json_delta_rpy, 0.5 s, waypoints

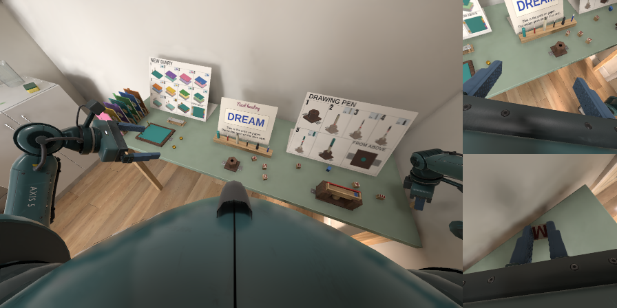R 316 -701 75, -38 -39 -84, -72 70 0, 22. L 419 264 294, 53 -57 -63, -79 -59 -13, 110. Base. Camera 104 1 648, 61 1 -79, 1 -100 0

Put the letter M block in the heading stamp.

{"right": {"position": {"x": -6.1, "y": 40.2, "z": 11.3}, "rotation": {"roll": 0.0, "pitch": -0.3, "yaw": -30.7}, "grip": 0.00}, "left": {"position": {"x": 0.0, "y": 0.1, "z": 0.1}}, "base": {"forward": -0.1, "left": 0.0, "turn_left": 0.0}}
